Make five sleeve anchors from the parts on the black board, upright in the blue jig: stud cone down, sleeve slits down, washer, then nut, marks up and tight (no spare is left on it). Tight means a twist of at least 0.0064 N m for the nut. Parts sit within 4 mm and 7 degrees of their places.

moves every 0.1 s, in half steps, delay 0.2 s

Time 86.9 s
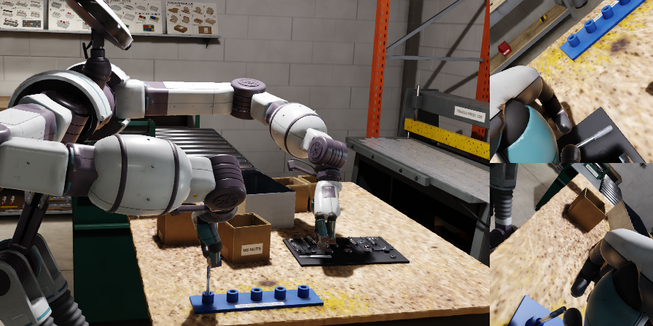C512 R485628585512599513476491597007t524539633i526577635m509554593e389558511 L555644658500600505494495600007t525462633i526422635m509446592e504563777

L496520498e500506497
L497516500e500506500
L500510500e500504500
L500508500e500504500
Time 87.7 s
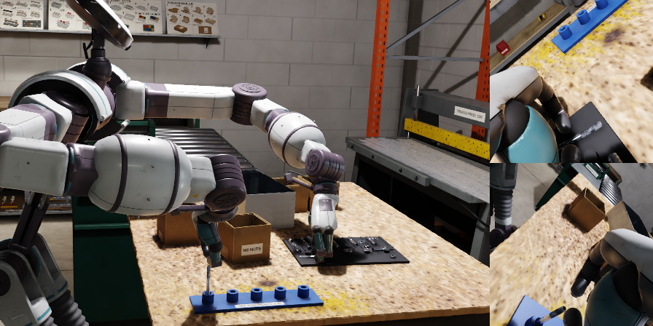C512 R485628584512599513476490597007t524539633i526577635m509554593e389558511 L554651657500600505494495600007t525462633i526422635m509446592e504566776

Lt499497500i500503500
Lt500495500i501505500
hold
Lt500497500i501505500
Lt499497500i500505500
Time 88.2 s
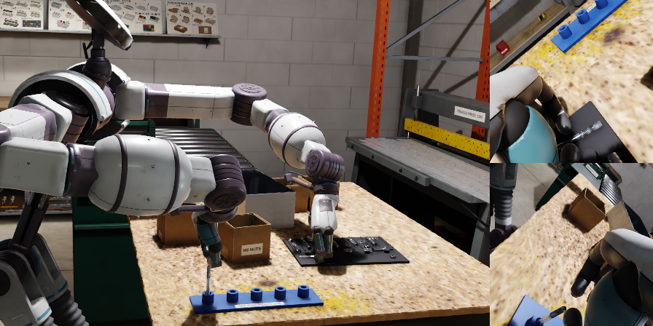C512 R485628585512599513476490597007t524539633i526577635m509554593e389558511 L554651657500600505494495600002t524458633i527425635m509446592e504566776

Li500505500
Lt500497500i500505500
Lt500496500i500505500
L500502500t501500500i500501500
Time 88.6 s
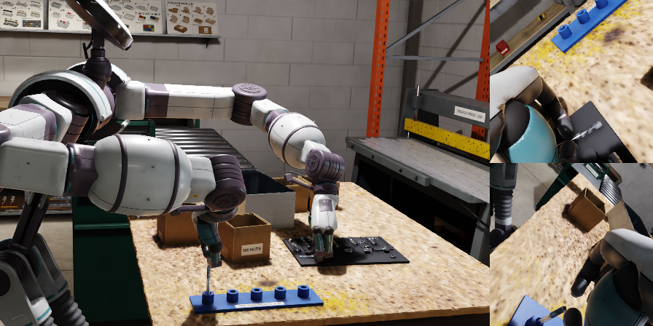C512 R485628585512599513476490597007t524539633i526577635m509554593e389558511 L554651657500600505494495600000t524455633i527431635m509446592e504566776

Lt501499498i501502498m500500499
L500504500t501497497i501504497m500500496
Li501503498
Lt500496499m500500496
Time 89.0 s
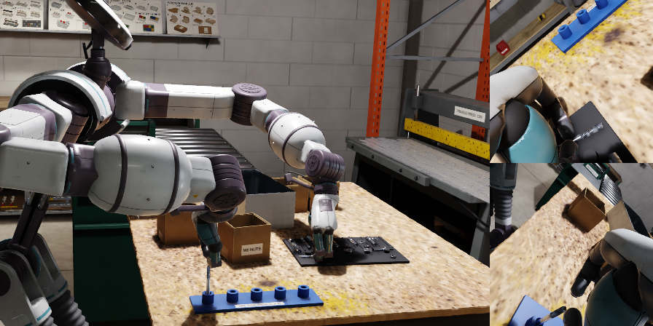C512 R485628585512599513476490597007t524539633i526577635m509554593e389558511 L554651657500600505494495600000t524455633i528433635m509446592e504566776

Li500503498m500500496
Lm500500496
Lm500500496
hold
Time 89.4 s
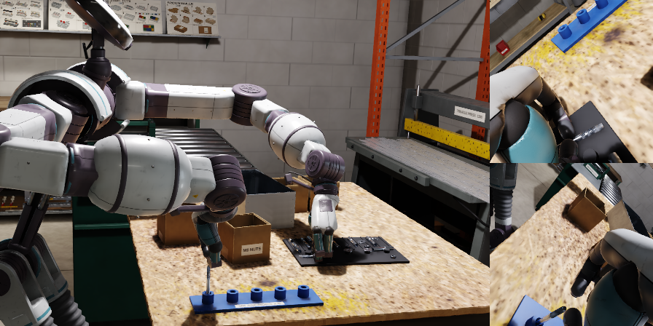C512 R485628585512599513476490597007t524539633i526577635m509554593e389558511 L554651657500600505494495600000t524454633i528432635m509446586e504566776

Li501504498m500500496
L500502500
R501486501501500499500 L500500500
R504464502 L500494500m500499498
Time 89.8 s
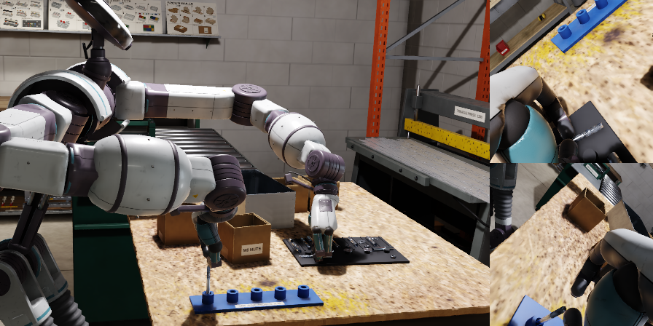C512 R485628585512599513476490597007t524539633i526577635m509554593e389558511 L554651657500600505494495600000t524454633i528432635m509446582e504566776

R515440508503496486500 L500488500
R533424518508490468500 L500482500
R547414527513486455500 L499470499
R554412529516486450500 L497454497499500501500
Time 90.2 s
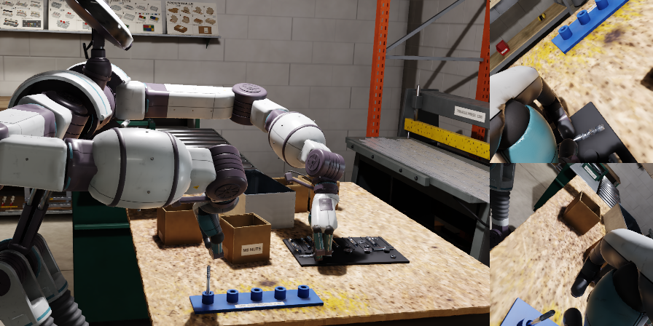C512 R488619586519597515473490596007t524539633i526577635m509554593e387557511 L554650657500600505494495600000t524454633i528432635m509445579e504565776

R557412529519486447500 L492432486498498507500e500466497
R557412529519486447500 L485414470498494516500e505456485
R553420527518486452500 L476402451498488521500e508456473
R546434523518488458500 L469406441495486527500e508466471
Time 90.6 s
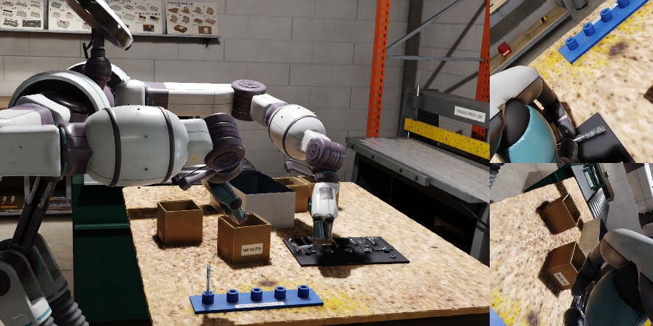C512 R501600593550582529460492591007t524539633i526577635m509554593e386556511 L552638655496600504493496600000t524454633i528432635m509445579e504558775

R538446517515492467500 L464410430492484532500e511474459
R528460512512494475500 L459426421492480538500e511488456
R518476508508496485500 L452442414489478541500e513504455
R508490503504498493500 L449452408486478543500e511514456
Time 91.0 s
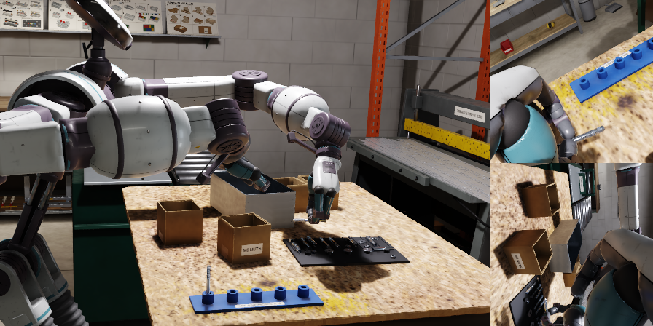C512 R511585598567562541452495587007t524539633i526577635m509554593e388557511 L545618641476597498483497598000t524454633i528432635m509445579e506553767

L449454408485478542500e510520461
L449458411483476540500e508524468
L452460419483478538500e506524475
L457466431485482533500e505524479
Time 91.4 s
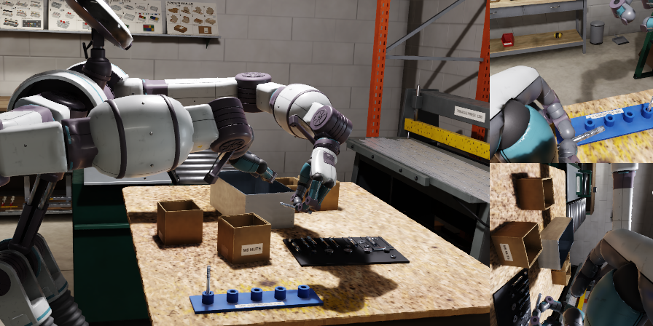C512 R513583598569558544450495586007t524539633i526577635m509554593e389557511 L533607621449584484468499595000t524454633i528432635m509445579e509556758

L466474444486484526500e503520483
L477482458490488518500e502516490
L485488475493492512500e502512493
L492496488
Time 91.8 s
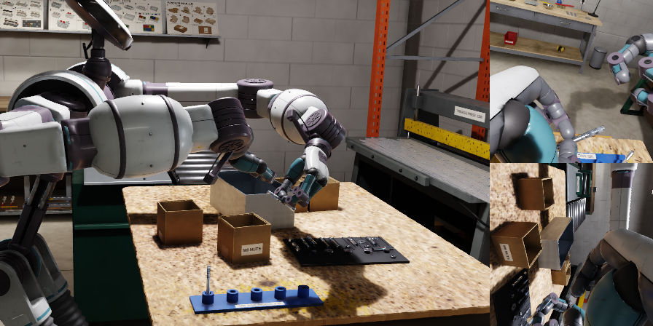C512 R513583598569558544450495586007t524539633i526577635m509554593e389557511 L524600607435569469456499590000t524454633i528432635m509445579e509559754

hold
hold
hold
R501516507503502492500
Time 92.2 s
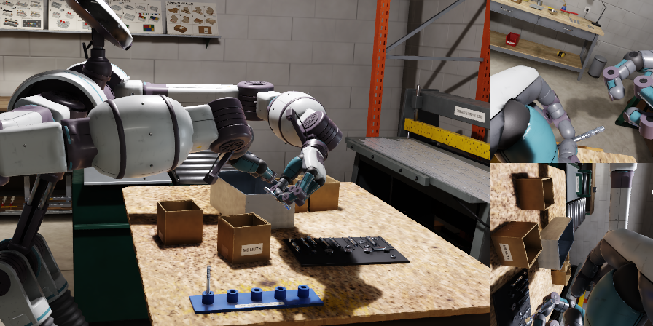C512 R513583598569558544450495586007t524539633i526577635m509554593e389557511 L522598604433566466454499589000t524454633i528432635m509445579e509560754

R501530516505502485500
R505538517505502485500
R512536516503502489500
R517530515503500494500
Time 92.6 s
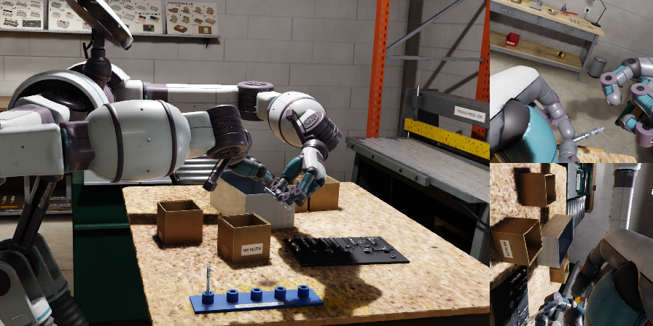C512 R513586600572553544450496587007t524539633i526577635m509554593e387557511 L522599604433566466454499589000t524454633i528432635m509445579e509560754

R518520510
R513510505
hold
hold
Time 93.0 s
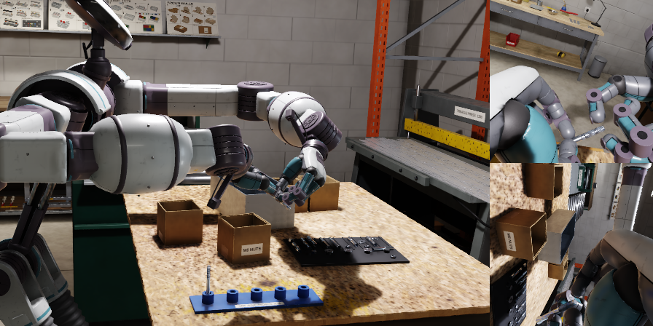C512 R517592603575548545451496587007t524539633i526577635m509554593e390558511 L522598604433566466454499589000t524454633i528432635m509445579e509560754

hold
hold
R500502500t500502500i500499500
Rt500505500i500496500
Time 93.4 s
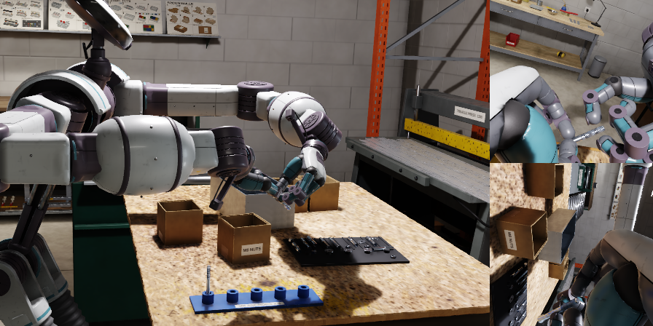C512 R517592603575548545451496587007t524539633i526577635m509554593e390558511 L522598604433566466454499589000t524454633i528432635m509445579e509560754

R499502499
R499500499t500504500i500496500
Rt500503500i500496500
Rt500503500i500496500
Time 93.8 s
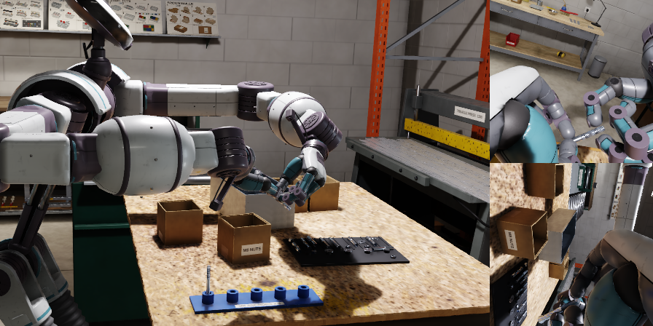C512 R517592603575548545451496587001t524543633i527574635m509554593e390558511 L522598604433566466454499589000t524454633i528432635m509445579e509560754

Rt500503500i500495500
Rt500499500i500499500
Rt501502498i501498498m500500499 Lt501498500
Rt501505497i501495497m500499496 Lt500499500i500501499
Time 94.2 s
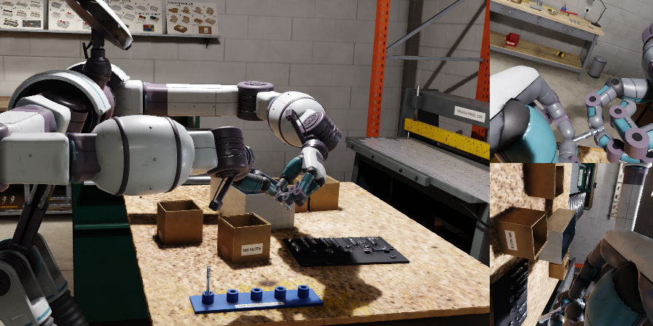C512 R516592603575548545451496587000t524545634i527570636m509554593e390558511 L522598604433566466454499589000t524454633i528432635m509445579e509560754

Rt501508496i501494496 Lt500501500i500499500
Ri501494497m500500496
Rt501507497i501494497m500500496 Lt500501500i500499500
Rm500500496 Lt500502500i500498500
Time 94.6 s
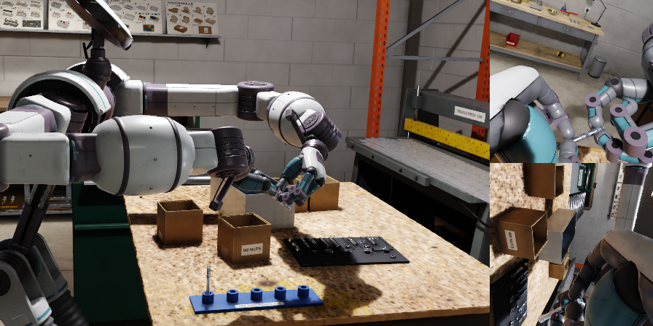C512 R516592603575548545451496587000t524546632i527569634m509553589e390558511 L522598604433566466454499589000t524454633i528432635m509445579e509560754

Rm500500496 Lt500504500i500497500
Rm500500496 Lt500507500i499492500m500501504
Lt500510501i498490500m500501508
Rt502507497m500500496 Lt500511501i498488500m500502509
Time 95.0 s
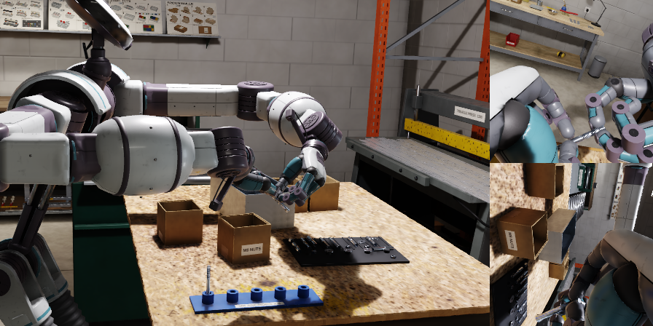C512 R516592603575548545451496587000t524546632i527569634m509554584e390558511 L522598604433566466454499589000t524457633i528429635m509445579e509560754

Lt500511501i498489500m500500508
Lt500510500i498489500m500499506
Rm500502499 Lt499511505i498490503
Lt497511511i498490508
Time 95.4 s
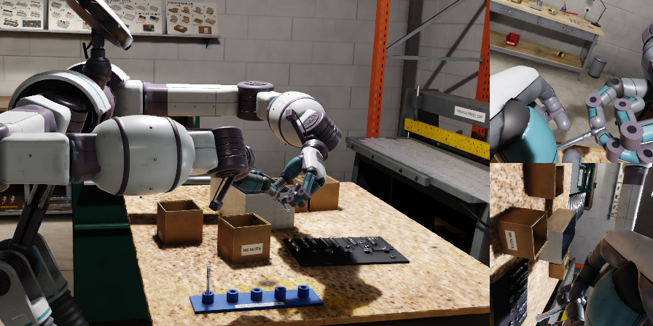C512 R516592603575548545451496587000t524546632i527569634m509554580e390558511 L522598604433566466454499589020t524470634i525414635m509446590e509560754

Lt496510514i498494510
Lt498503507
Lt500501501i499497504
Li499497502
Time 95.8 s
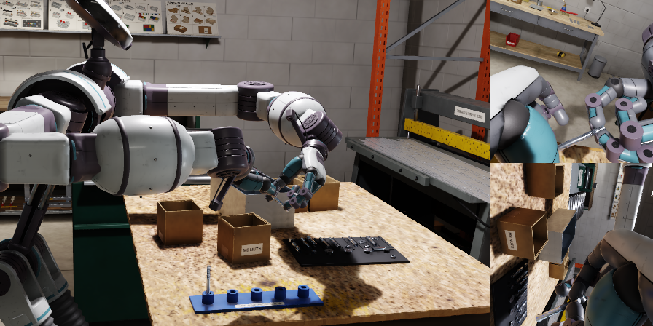C512 R516592603575548545451496587000t524546632i527569634m509556579e390558511 L522598604433566466454499589040t520484647i523403645m509445592e509560754

Lt500501500
Lt501501500
L504498502
L517484509
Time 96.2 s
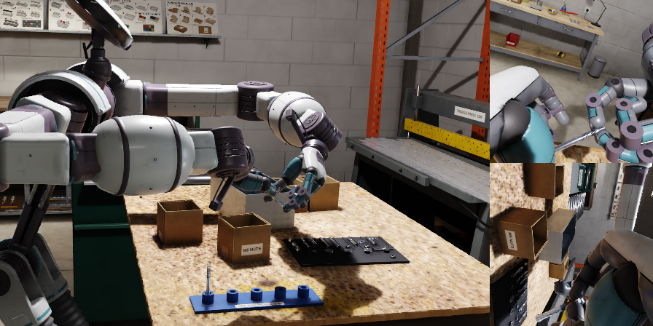C512 R516592603575548545451496587000t524546632i527569634m509556579e390558511 L522598604433566466454499589041t521484646i522400648m509445592e509560754

R499502499 L532472519500502500500
R483506491497502503500 L548472534502514493500
R468514483496504507500 L558484547505530487500e504502472
R467524476491506522500 L556502551508544482500e506502451
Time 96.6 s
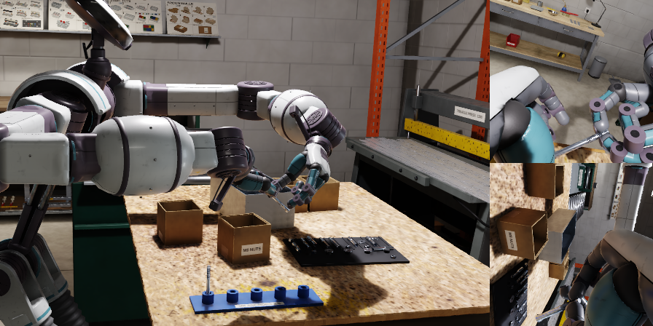C512 R516593603575549545451496587000t524546632i527569634m509556579e388558511 L527594607433566467455499589041t522484646i522400648m509445592e509560754

R475534474483510538500 L551516551509552478500e506500437
R484544474479512547500 L548528551509554478500e507500428
R487546477480514552500 L551528554509554478500e504492425
R487548477481514553500 L548528557506556475500e501490428
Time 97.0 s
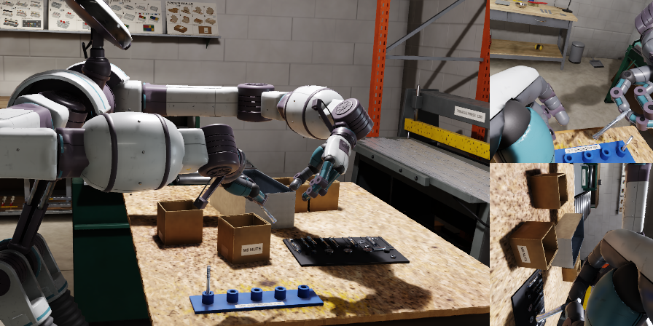C512 R509599598566566535457496590000t524546632i527569634m509556579e387557511 L538596619436577491485499599041t522484646i522400648m509445592e511561743

R484550477481514553500 L543526558504556475500e499490435
R482550475483514552500 L543526558501556475500e499490441
R485550478486512549500 L543528558499556473500e499490452
R491554481487510539500 L543528558498556474500e496490463
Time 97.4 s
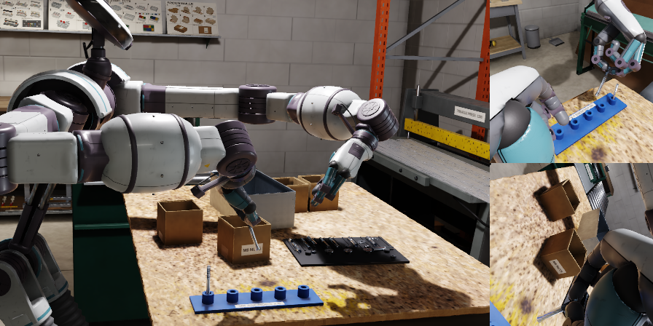C512 R504611592539590520468493594000t524547632i527569634m509556579e396560511 L549602632452587515523496597041t522484646i522400648m509445592e511559730

R495556489491508528500 L543528561497554476500
R496550496495504515500 L542528562494554476500
R499536499 L542528565492556477500
R500520500 L543528566488556478500
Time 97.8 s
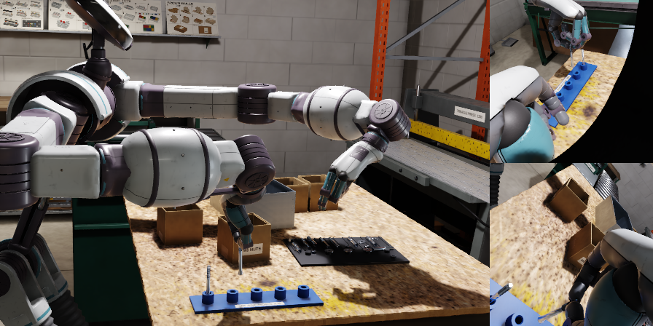C512 R501623588516598511476493597000t524547632i527569634m509556579e403564511 L559609645477594525558493581041t522484646i522400648m509445592e510559726

L545530565486554480500e501498518
L546532567485554481500e501498527
L545536568485554481500e502504534
L546552569485550484500e500518535
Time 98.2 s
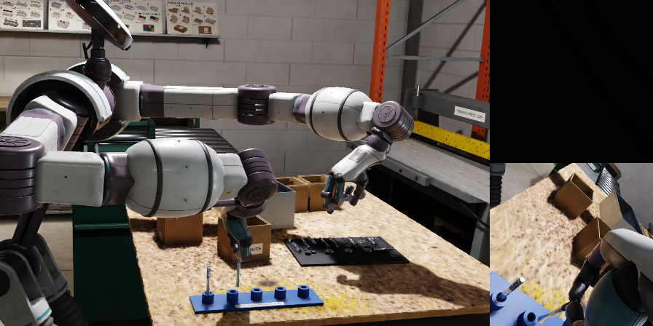C512 R501626588515598511476493597000t524547632i527569634m509556579e404565511 L569615659501598520583489554041t522484646i522400648m509445592e511559730

L543566564486544488500e499526528
L535572549490532493500e498532518
L522570529495518494500e500532508
L511556512499508496500e499526501
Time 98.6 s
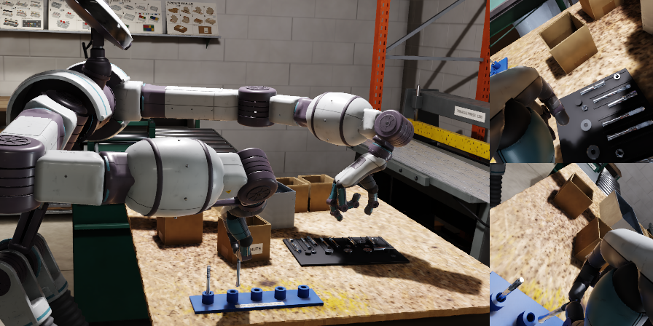C512 R501626588515598511476493597000t524547632i527569634m509556579e404565511 L578625671514599507595484527041t522484646i522400648m509445592e511563735

L503540503e499518499
L499526499
hold
hold
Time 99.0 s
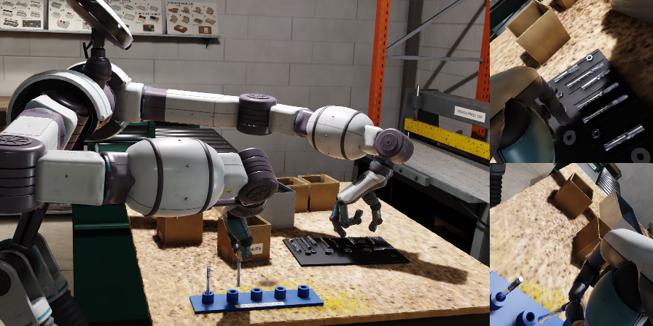C512 R501626588515598511476493597000t524547632i527569634m509556579e404565511 L581638675517598503597483519041t522484646i522400648m509445592e510569736

hold
R497502500
R494502500
R492504500
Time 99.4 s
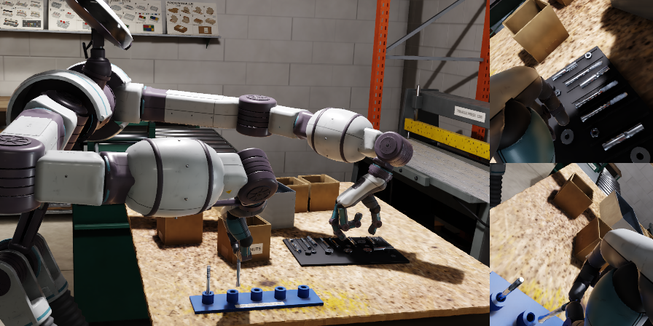C512 R501626588515598511476493597000t524547632i527569634m509556579e403565511 L582638675517598503597482519041t522484646i522400648m509445592e510569736

R490506498501500501500
R490506498
R493506498
R494508500
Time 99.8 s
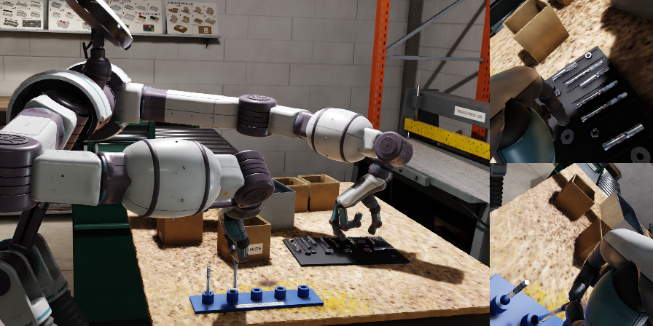C512 R499627588515598512476492597000t524547632i527569634m509556579e402564511 L582638675517598503597482519041t522484646i522400648m509445592e510569736

R497510500
R500510500
R501508499
R500506500
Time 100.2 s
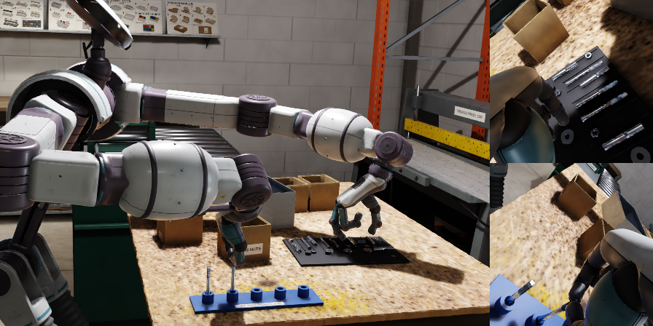C512 R499629588514598512476492597000t524547632i527569634m509556579e402564511 L582638675517598503597482519041t522484646i522400648m509445592e510569736

R500506500
R500508500
R500510500
R500510500
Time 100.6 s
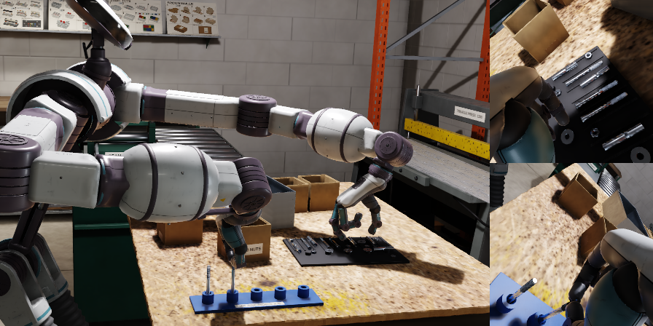C512 R499631588514598512476492597000t524547632i527569634m509556579e402564511 L582638674517598503597482519041t522484646i522400648m509445592e510569736

R500510500
R500510500
R500510500
R500508500
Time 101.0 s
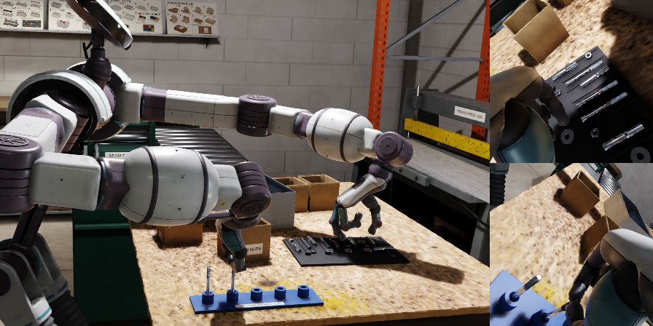C512 R499633588514598512476492597000t524547632i527569634m509556579e402564511 L582638674517598503597482519041t522484646i522400648m509445592e510569736

R500506500
R500504500
R500504500
R500504500
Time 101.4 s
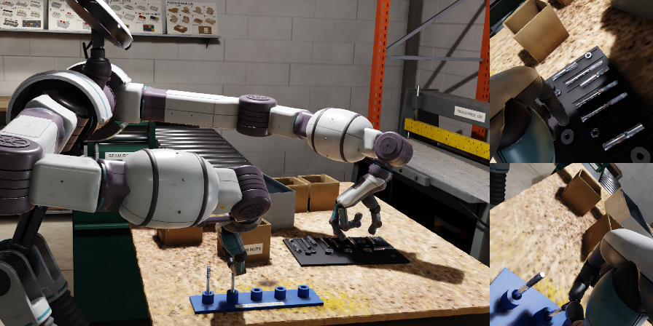C512 R499635588515598512476492597000t524547632i527569634m509556579e402565511 L582638674517598503597482519041t522484646i522400648m509445592e510569736

R500504500
R500506500
R500508500
R500500500
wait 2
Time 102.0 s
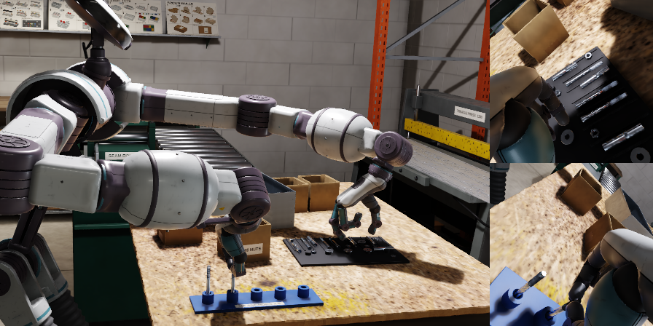C512 R498635588514598511476492597000t524547632i527569634m509556579e402565511 L581638675517598503597482519041t522484646i522400648m509445592e510569736

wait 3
Rt502504498i501496499
Rt500501500i500499500
Rt500499500i500501500
hold
Rt500499500i500501500
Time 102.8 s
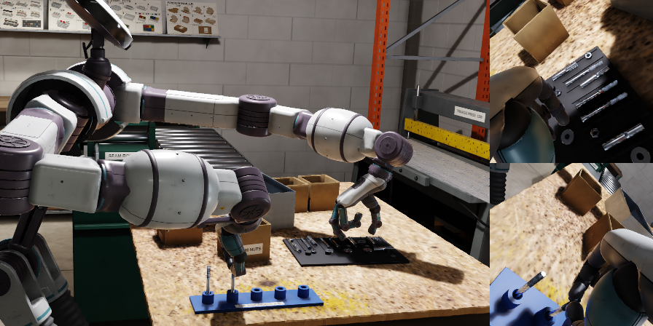C512 R499635588514598512476492597000t524545632i527570635m509556579e402565511 L582638675517598503597482519041t522484646i522400648m509445592e510569736

R500500500t500499500i500501500
Rt500496500i499504499
Rt501494501i499507500m500499506
Ri499505501m500498509
Rt500498500m500498509
Rm500500507
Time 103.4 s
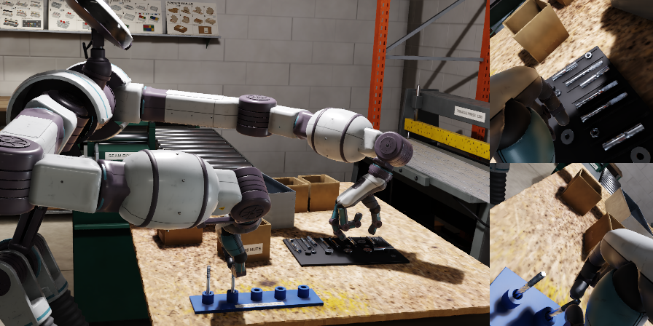C512 R498635588515598512476492597005t524540633i527576634m509555582e402565511 L582638674517598503597482519041t522484646i522400648m509445592e510569736

Rm500501505
R500498500
R500494500
R500484500
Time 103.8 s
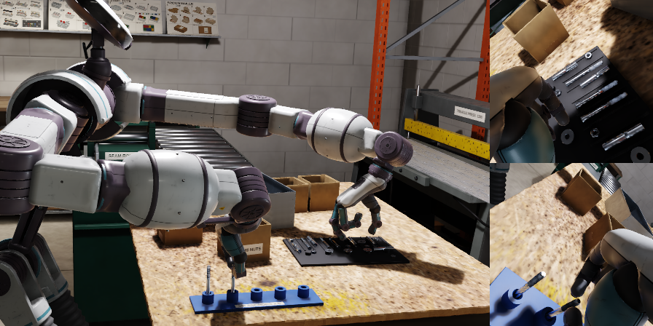C512 R499635588515598512476492597006t524539633i526577635m509554592e402565511 L582638674517598503597482519041t522484646i522400648m509445592e510569736

R500466500m500500501
R500460500
R500476500
hold
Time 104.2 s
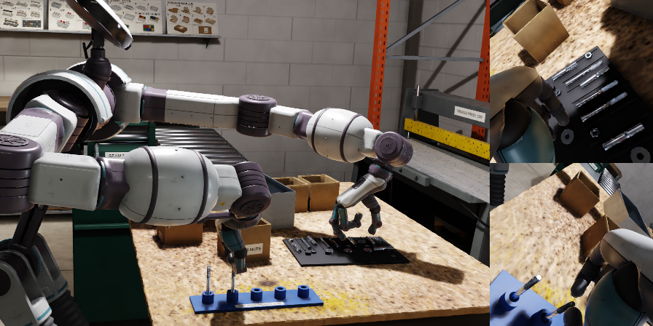C512 R499631588515598512476492597006t524539633i526577635m509555592e402564511 L582638674517598503597482519041t522484646i522400648m509445592e510569736

hold
hold
R500498500
hold
R500498500
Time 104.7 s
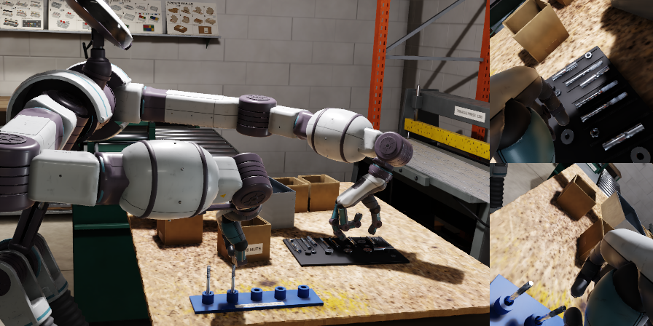C512 R499628588514598512476492597006t524539633i526577635m509554593e401564511 L582638674517598503597482519041t522484646i522400648m509445592e510569736

hold
hold
R500500500 L500518503
L500536506
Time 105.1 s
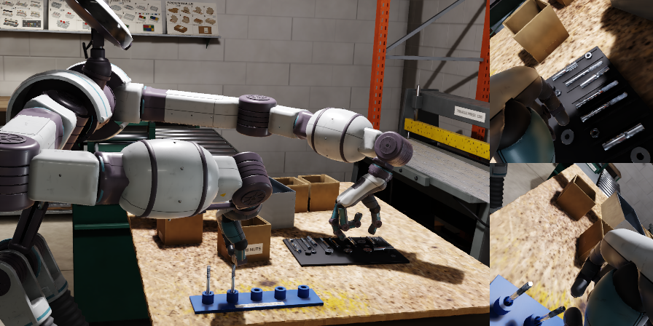C512 R499628588515598512476492597006t524539633i526577635m509554593e401564511 L582638674517598503597482519041t522484646i522400648m509445592e510569736

L500542506
L500532503
L500518506500500500500
L497506514
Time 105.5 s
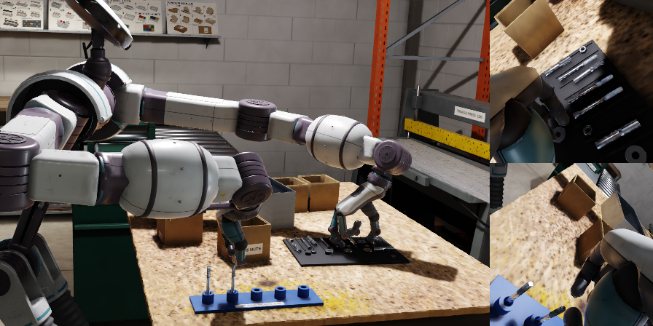C512 R499628588514598512476492597006t524539633i526577635m509554593e401564511 L582645675517598503597483519041t522484646i522400648m509445592e510573736

L496502525
L496502534
L495502538e499494542
L493502537e497494541
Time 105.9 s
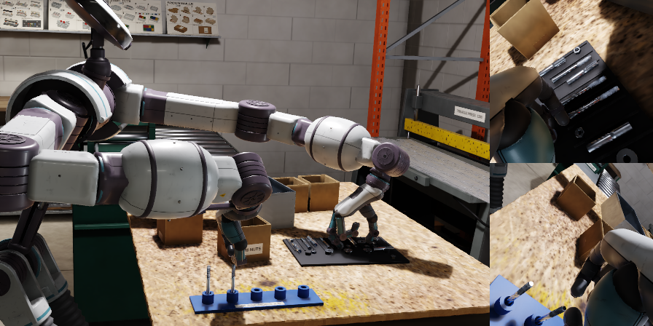C512 R498628587515598512476492597006t524539633i526577635m509554593e401564511 L581646680517598503597483519041t522484646i522400648m509445592e510574741

L492502535i500499501e497496541
L493502534
L495502527
L499504520
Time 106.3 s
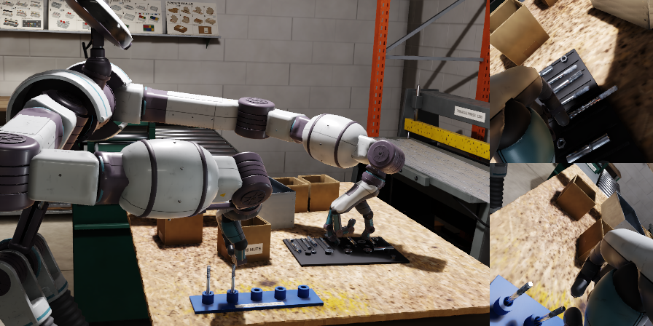C512 R498628588514598512476492597006t524539633i526577635m509554593e401564511 L579646687517598503597483519041t522484646i522401648m509445592e509573750

L500504508
hold
L501500499
L503496497i500498500
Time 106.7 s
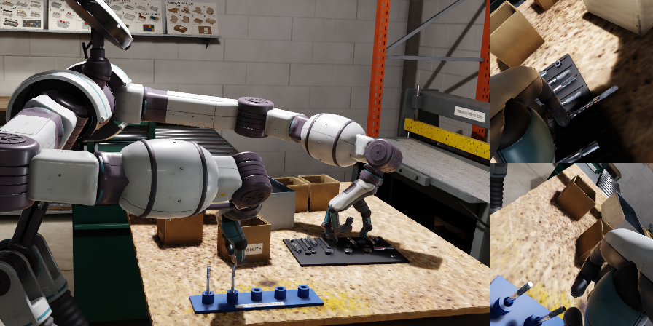C512 R498628588515598512476492597006t524539633i526577635m509554593e401564511 L579646689517599503597483519041t522484646i522401648m509445592e509573752

L503486497
L501476499
L500480500i500501500
hold
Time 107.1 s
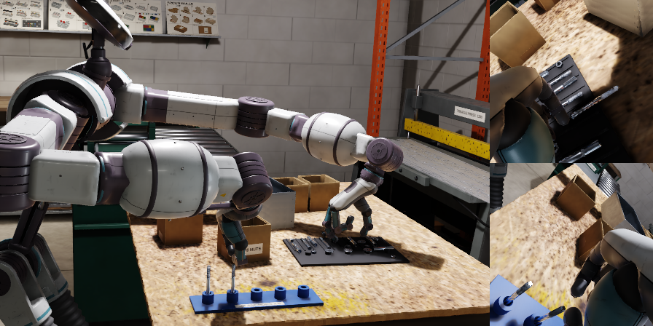C512 R499628588514598512476492597006t524539633i526577635m509554593e401564511 L579643689517598503597483519042t522484646i522399648m509445592e509572752

hold
hold
L500484503499500501500t500498497i500502497
L494468508498500504500t502494491i502505491
